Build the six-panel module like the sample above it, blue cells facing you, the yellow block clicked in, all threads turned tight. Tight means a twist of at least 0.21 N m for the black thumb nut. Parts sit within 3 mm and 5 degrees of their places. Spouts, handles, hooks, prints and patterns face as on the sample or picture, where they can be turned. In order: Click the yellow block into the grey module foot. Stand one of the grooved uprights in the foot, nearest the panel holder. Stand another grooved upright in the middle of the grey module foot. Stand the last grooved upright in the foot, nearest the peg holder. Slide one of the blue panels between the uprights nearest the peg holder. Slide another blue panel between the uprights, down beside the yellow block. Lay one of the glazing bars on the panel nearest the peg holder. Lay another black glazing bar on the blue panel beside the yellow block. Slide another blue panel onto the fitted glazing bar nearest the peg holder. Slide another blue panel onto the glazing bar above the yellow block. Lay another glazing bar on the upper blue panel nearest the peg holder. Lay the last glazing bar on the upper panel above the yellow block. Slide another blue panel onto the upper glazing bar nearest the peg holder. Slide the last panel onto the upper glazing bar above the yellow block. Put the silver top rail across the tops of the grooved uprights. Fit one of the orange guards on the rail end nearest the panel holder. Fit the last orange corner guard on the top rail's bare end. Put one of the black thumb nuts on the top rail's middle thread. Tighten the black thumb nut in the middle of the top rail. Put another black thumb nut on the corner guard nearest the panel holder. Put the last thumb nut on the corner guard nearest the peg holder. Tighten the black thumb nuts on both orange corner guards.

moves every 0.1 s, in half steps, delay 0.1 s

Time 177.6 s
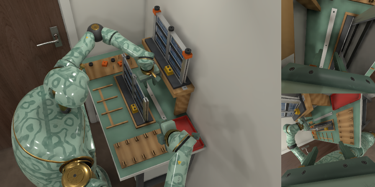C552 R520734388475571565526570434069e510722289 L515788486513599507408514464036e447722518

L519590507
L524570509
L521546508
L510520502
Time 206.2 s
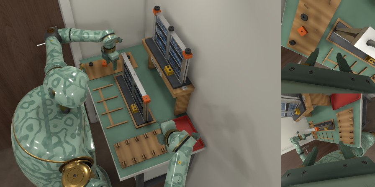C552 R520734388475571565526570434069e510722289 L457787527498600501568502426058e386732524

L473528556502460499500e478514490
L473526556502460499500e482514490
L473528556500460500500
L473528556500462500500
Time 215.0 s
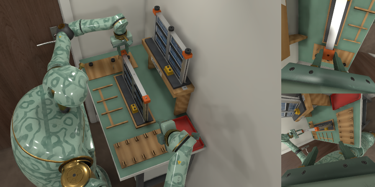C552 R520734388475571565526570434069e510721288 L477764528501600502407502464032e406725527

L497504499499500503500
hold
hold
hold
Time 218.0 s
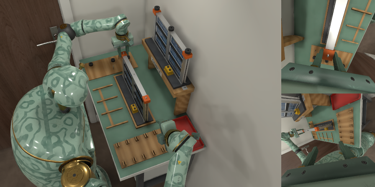C552 R520734388475571565526570434069e510721288 L477767528501600498407500464032e406726527

hold
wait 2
L497498499500500500521
hold
hold
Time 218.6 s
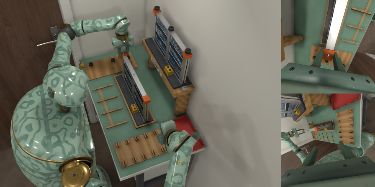C552 R520734388475571565526570434069e510721288 L477767529501600498407500464052e405726527

L500500500
L500488500
L500464500
L486448502500496500500
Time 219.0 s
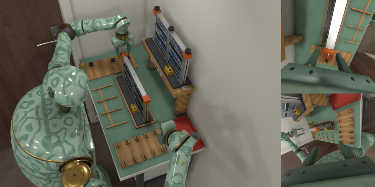C552 R520734388475571565526570434069e510721288 L477764529501600497407500464053e406725527

L460446505501490502500
L438466513501484502500
L425496523501478502500
L433532537501472502500
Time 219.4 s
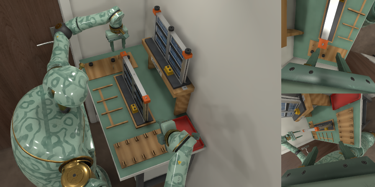C552 R520734388475571565526570434069e510721288 L466757531500600498411499454053e397725527

L456562548501470502500
L477580556501470502500
L487588563503470501500
L489590564503470501500
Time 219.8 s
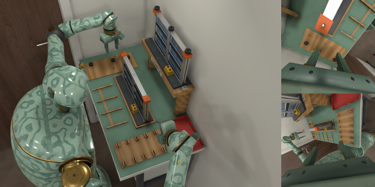C552 R520734388475571565526570434069e510721288 L459773543499600499424499436053e390728525

L489590564503470501500
L491590563503470501500
L491588563502470499500
L491588559504472498500
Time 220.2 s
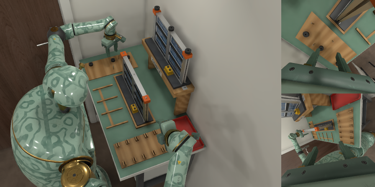C552 R520734388475571565526570434069e510721288 L456792556498600500440499420053e392730526

L493586552504474498500
L495568537502482499500
L497534519502492499500
hold
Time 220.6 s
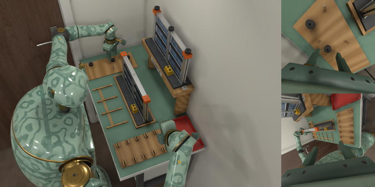C552 R520734388475571565526570434069e510721288 L455806564498600501450499413053e396732527

hold
hold
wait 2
L500498500
L500506500
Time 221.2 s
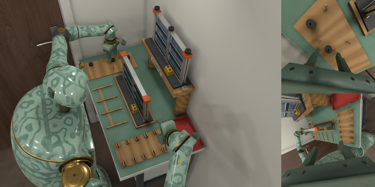C552 R520734388475571565526570434069e510721288 L455806564498600501450501413053e396732527

L500518500
L499528498
L499532498
L500530500
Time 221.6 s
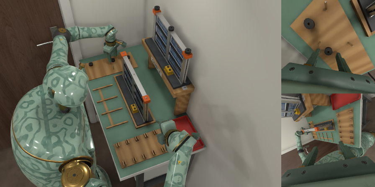C552 R520734388475571565526570434069e510721288 L455811564498600501450500413053e398733527

L500522500
L500512500500500500500
hold
hold
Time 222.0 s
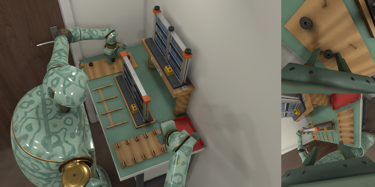C552 R520734388475571565526570434069e510721288 L455814564498600501450500413053e399734527

L499498498500500500460
L499498498500500500460
L500498500500500500462
hold
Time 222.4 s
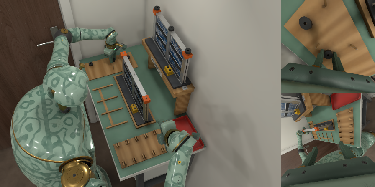C552 R520734388475571565526570434069e510721288 L455814564498600501450500413027e399733527

L500496500
L497478499
L497454499
L500424500
L502402499
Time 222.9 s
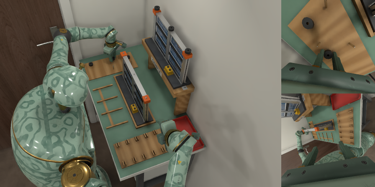C552 R520734388475571565526570434069e510721288 L455808564498600501450500413027e396732527

L499392498
L499390498
L498388501
L499390498
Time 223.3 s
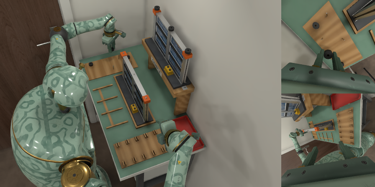C552 R520734388475571565526570434069e510721288 L455785564499600501451501413027e394729526

L501390497
L503396492
L510412478
L519432459
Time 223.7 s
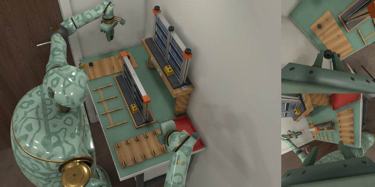C552 R520734388475571565526570434069e510721288 L456763563499600501451500413027e397726527

L530456434
L541474416
L546486407
L548492402
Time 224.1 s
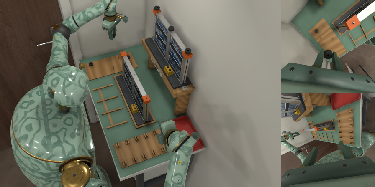C552 R520734388475571565526570434069e510721288 L463755549498600502451501413027e400725527

L547494400e530492504
L546494398e537488503
L547492400e542488501
L549492399
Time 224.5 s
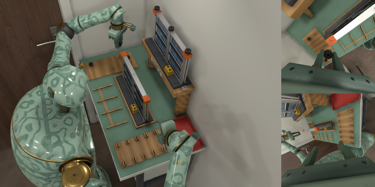C552 R520734388475571565526570434069e510721288 L473753528499600502451501413027e408723527

L549494399
L547494400
L547494400
L548494402
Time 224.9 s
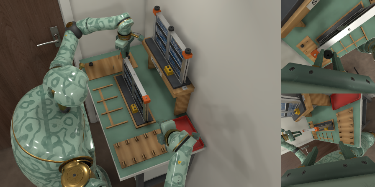C552 R520734388475571565526570434069e510721288 L484752507499600502451501413027e422721526

L543502410
L535508427
L522508455
hold
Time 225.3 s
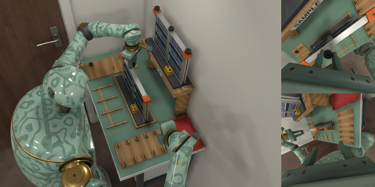C552 R520734388475571565526570434069e510721288 L492752491499600502451501413027e433721524

hold
hold
hold
hold
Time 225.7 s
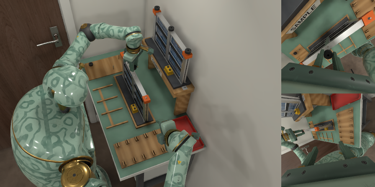C552 R520734388475571565526570434069e510721288 L493753489499600501451500413027e434722523

L500506500
L500516500
L500532500
L500540500
L498536501
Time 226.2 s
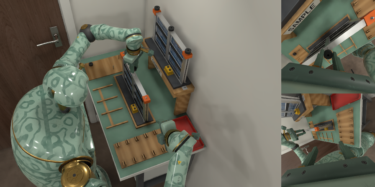C552 R520734388475571565526570434069e510721288 L493758489499600501451500413027e434725523

L498526501
L498518501
L500512500
L500508500
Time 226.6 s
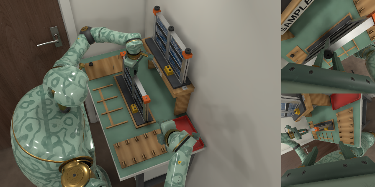C552 R520734388475571565526570434069e510721288 L493763489499600501451500413027e433727524

L500504500
hold
hold
hold
L500502500499542498500
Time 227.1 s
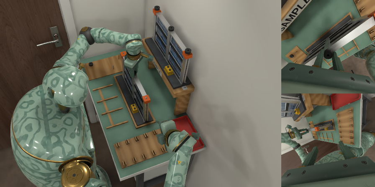C552 R520734388475571565526570434069e510721288 L492764489499600501451500413027e433728524

L500502500499584498500
L502502499500602500500
L502502499500604500500
L502502499500606500500
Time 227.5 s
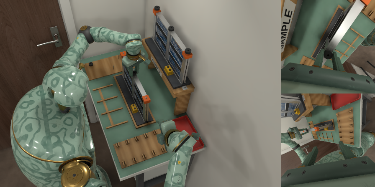C552 R520734388475571565526570434069e510721288 L493764489499600501412500453027e432725524

L502502499500606500500e496494502
L502502499500606500500
L502500499500606500500
L502500499500606500500
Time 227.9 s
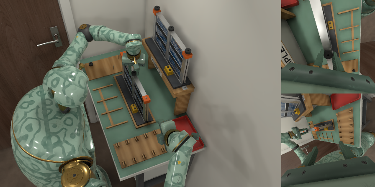C552 R520734388475571565526570434069e510721289 L493764489499600501403499526027e432723524

L502500499500598500510
L502500499500562500508
L502500499500516500500
L499500498500460500500
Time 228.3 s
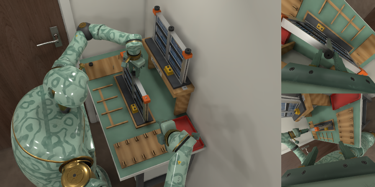C552 R520734388475571565526570434069e510721288 L493764489499600500432499573035e431721524

L497498499500414500500
L498498501502394499500
L498500501500390500500
L498500501499390498500
